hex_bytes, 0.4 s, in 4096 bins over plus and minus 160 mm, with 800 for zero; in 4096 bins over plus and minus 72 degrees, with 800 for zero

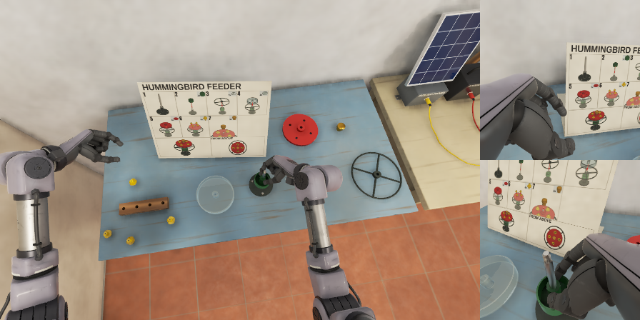R 85 766 235, -55 80 -24, -22 13 97, 8, tips 15 30 124, 22 61 125, 5 45 63, -12 43 56, -28 40 51. L -363 629 271, 63 78 0, 15 -11 -98, 20, tips 15 -22 124, 23 -71 125, 5 -44 75, -11 -40 66, -27 -38 60. Base. Camera 855, 0 93 36, 100 0 0

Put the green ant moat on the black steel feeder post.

8257F672A800800800DF58047C5803801833814800800800800800800800800800800800800800800800CA8800800800800800800800800800800800800800800800800800800
